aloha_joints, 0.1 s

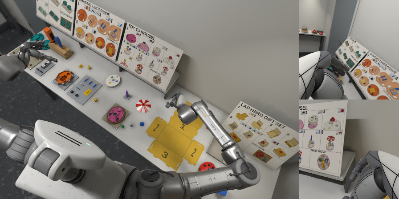R joints 42 72 -49 113 -128 40 -94, 604 -201 1043, 14 60 -79, 98 -22 0, 20, tips 16 25 122, 17 77 124, 7 47 80, -11 43 71. L joints 11 81 38 133 -116 96 -70, 484 406 1348, 69 -35 -63, -47 -88 -3, 104, tips 9 10 133, 24 -113 135, 6 -109 135, -11 -112 131. Torso joints 824. Base. Camera 54 -218 2015, 46 12 -88, 33 -94 4
[0.186, 1.419, 0.660, 2.313, -2.024, 1.671, -1.229, 1.00, 0.009, 0.010, 0.133, 0.024, -0.113, 0.135, 0.006, -0.109, 0.135, -0.011, -0.112, 0.131, 0.739, 1.256, -0.851, 1.972, -2.227, 0.696, -1.644, 0.19, 0.016, 0.025, 0.122, 0.017, 0.077, 0.124, 0.007, 0.047, 0.080, -0.011, 0.043, 0.071, 0.824, 0.000, 0.000, 0.000]

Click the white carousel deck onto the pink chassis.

[0.186, 1.419, 0.659, 2.313, -2.024, 1.671, -1.229, 0.75, 0.009, 0.010, 0.133, 0.018, -0.113, 0.135, 0.006, -0.053, 0.103, -0.012, -0.055, 0.107, 0.739, 1.256, -0.851, 1.972, -2.226, 0.695, -1.644, 0.20, 0.015, 0.026, 0.122, 0.017, 0.076, 0.124, 0.007, 0.047, 0.080, -0.011, 0.043, 0.071, 0.824, 0.000, 0.000, 0.000]
